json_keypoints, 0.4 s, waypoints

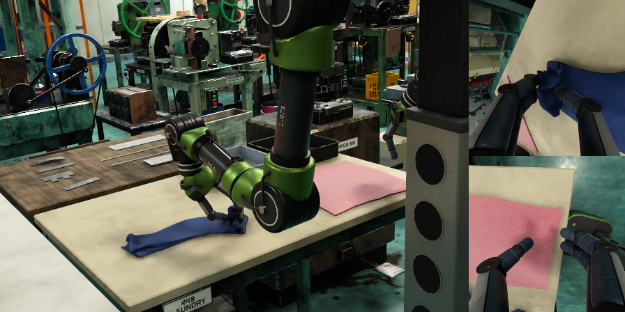R 412 -264 90, 4 2 -100, -95 -32 -5, 41, tips 0 -30 145, 12 28 146, -12 28 147. L 412 228 37, -37 -58 -72, 40 60 -69, 0, tips 0 10 144, 12 -6 147, -12 -5 148. Base. Camera -782 717 581, 88 -37 -29, -40 -91 -7
{"right": {"points": [406.5, -266.1, 209.7, 440.4, -253.9, 91.3, 383.1, -273.2, 88.4], "thumb": [0.0, -29.5, 145.4], "index": [11.5, 28.4, 146.2], "middle": [-11.5, 27.9, 146.6]}, "left": {"points": [456.8, 297.6, 123.2, 415.8, 233.9, 29.6, 407.9, 221.8, 43.5], "thumb": [0.0, 9.8, 144.5], "index": [11.5, -6.4, 147.4], "middle": [-11.5, -5.0, 147.9]}, "base": [0.0, 0.0, 0.000]}

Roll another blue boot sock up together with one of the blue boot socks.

{"right": {"points": [406.4, -266.2, 209.7, 440.4, -254.0, 91.3, 383.0, -273.2, 88.4], "thumb": [0.0, -30.0, 145.4], "index": [11.5, 28.5, 146.1], "middle": [-11.5, 28.6, 146.7]}, "left": {"points": [435.0, 260.7, 190.0, 436.4, 263.4, 63.6, 394.8, 199.3, 87.0], "thumb": [0.0, 41.0, 145.0], "index": [11.5, -36.9, 146.3], "middle": [-11.5, -37.0, 146.2]}, "base": [0.0, 0.1, 0.000]}
